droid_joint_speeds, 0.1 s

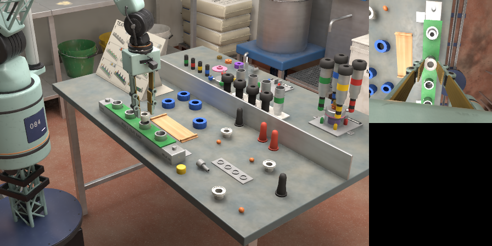R joints -6 29 125 0 25 39, 628 60 129, 0 0 -100, -56 -83 0, 43. Torso joints 123. Base. Camera 1433 -1360 939, -36 80 -47, 91 41 0

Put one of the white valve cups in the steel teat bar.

[0.00, 0.03, 0.00, 0.00, -0.03, 0.00, 0.77, 0.000, 0.000, 0.000, 0.00]
